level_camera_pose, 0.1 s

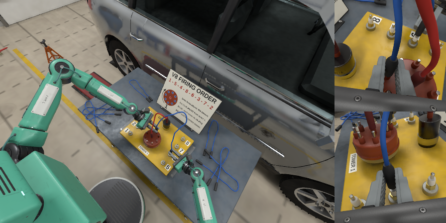R 78 914 275, -62 35 71, 75 -1 66, 15. L -19 870 403, 74 58 -35, -43 0 -90, 15. Base. Camera 1023, 5 85 53, 100 -6 0
R519729319438535571575499566015 L495718351574558465457500410015 B500500500

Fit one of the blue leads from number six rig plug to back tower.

R520732319439535571575499566000 L495720351574558465457500410000
